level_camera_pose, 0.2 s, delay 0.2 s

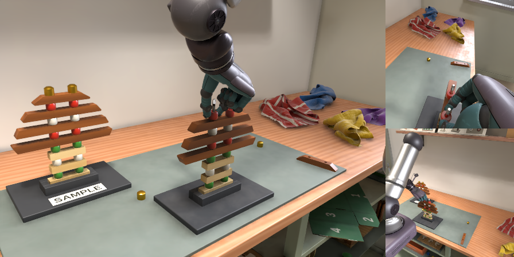R 50 179 611, -23 91 35, 85 1 53, 5, tips 15 32 124, 16 60 125, 6 45 64, -10 42 56, -22 41 51. Base. Camera 394, 1 33 94, 100 -4 0
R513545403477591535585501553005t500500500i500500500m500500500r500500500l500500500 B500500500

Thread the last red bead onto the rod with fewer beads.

R513545403478591535585500553000t500502499i501497500
